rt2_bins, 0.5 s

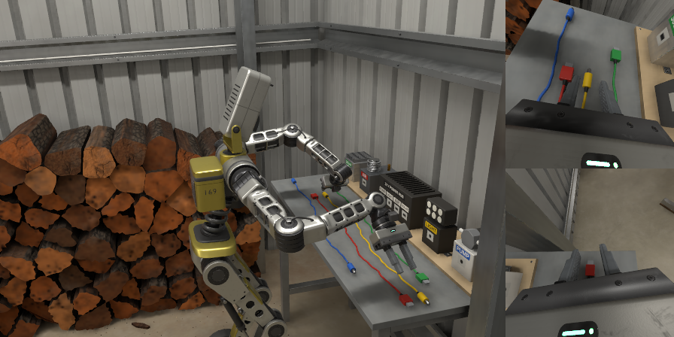R 413 -625 134, 13 -73 -67, -98 -18 1, 36. L 494 154 61, 2 78 -63, 100 -3 0, 36. Base. Camera -245 -1633 882, 20 92 -35, 97 -23 -5

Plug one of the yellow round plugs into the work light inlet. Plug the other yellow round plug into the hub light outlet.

0 137 136 133 128 128 135 171 128 128 128 128 128 128 172 128 128 128
